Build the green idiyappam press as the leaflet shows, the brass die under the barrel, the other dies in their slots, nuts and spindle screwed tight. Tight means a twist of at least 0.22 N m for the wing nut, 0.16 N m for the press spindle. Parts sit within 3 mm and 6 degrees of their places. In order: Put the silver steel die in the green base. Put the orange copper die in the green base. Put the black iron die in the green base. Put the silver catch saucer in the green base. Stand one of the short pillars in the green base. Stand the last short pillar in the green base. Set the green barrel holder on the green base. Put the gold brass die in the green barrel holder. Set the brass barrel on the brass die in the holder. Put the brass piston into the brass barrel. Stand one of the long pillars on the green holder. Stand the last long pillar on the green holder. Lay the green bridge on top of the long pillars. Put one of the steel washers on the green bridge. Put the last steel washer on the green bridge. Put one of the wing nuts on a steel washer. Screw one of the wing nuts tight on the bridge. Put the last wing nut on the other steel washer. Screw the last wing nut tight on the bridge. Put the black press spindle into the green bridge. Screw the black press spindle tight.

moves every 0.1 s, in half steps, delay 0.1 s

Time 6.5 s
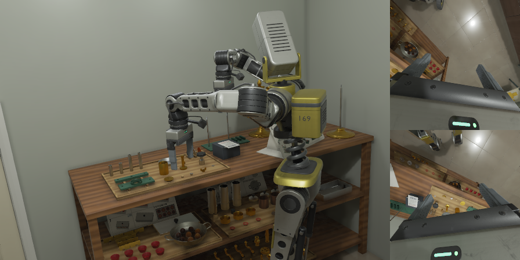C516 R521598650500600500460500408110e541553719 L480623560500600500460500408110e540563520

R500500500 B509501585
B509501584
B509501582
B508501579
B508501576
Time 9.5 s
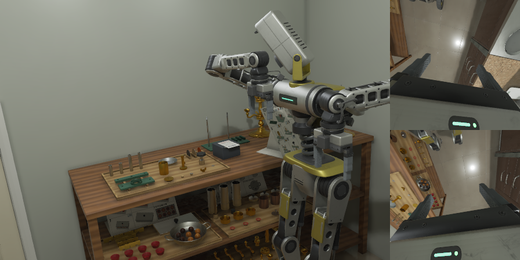C516 R559598613500600500540500408110e522553675 L596623521500600500540500408110e666563537

B473500500
B488500500
hold
hold
B499500500
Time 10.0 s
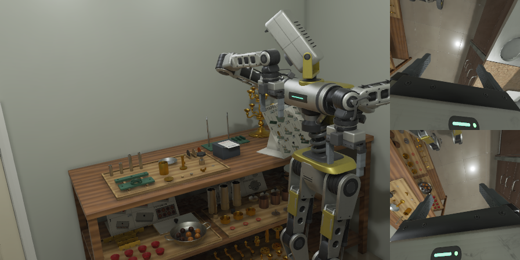C516 R565598616500600500540500408110e529553677 L602623524500600500540500408110e672563540

R498500501500504500500
R494498501497510499500
R481500499495518498500e490510512
R471502497495526498500e485516515
R465500498494534497500e484518520
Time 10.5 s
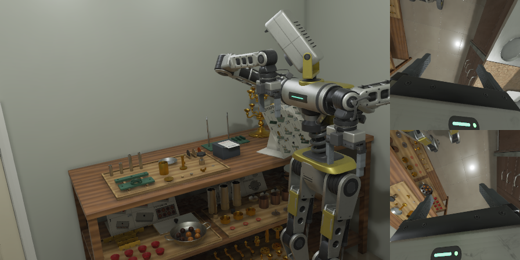C516 R562598616501600497528497404110e527555680 L602623524500600500540500408110e673563540

R460500501493544495500e481522528
R449504502490552494500e478528535
R439508505490560494500e476532540
R430510510491566491500e476534545
R423514514492572489500e478538548
